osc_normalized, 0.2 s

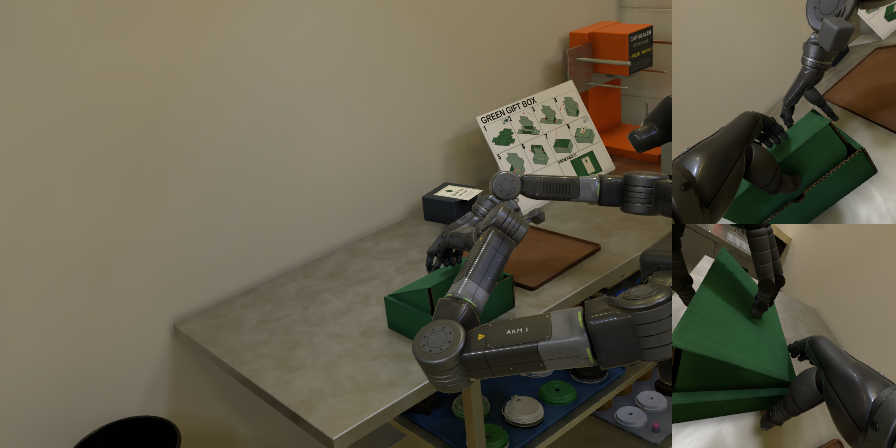R 649 -12 61, 1 22 -98, 55 82 19, 96, tips 15 -12 123, 21 106 124, 4 106 125, -13 106 122, -28 102 104. L 556 63 124, 30 -8 -95, -92 24 -31, 59, tips 15 -8 125, 21 -82 126, 4 -81 125, -12 -82 121, -28 -84 109. Base. Camera -475 1245 914, 71 -59 -38, -67 -73 -14

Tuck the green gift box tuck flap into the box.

[0.000, 0.000, 0.000, 0.000, 0.000, 0.000, -1.00, 0.000, 0.000, 0.000, 0.000, 0.000, 0.000, 0.000, 0.000, 0.000, 0.000, 0.000, 0.000, 0.000, 0.000, 0.000, -0.032, 0.000, -0.060, 0.017, 0.054, 0.000, 0.08, 0.004, -0.018, -0.002, 0.000, 0.000, 0.000, 0.000, 0.000, 0.000, 0.000, 0.000, 0.000, 0.000, 0.000, 0.000, 0.000, 0.000, 0.000]
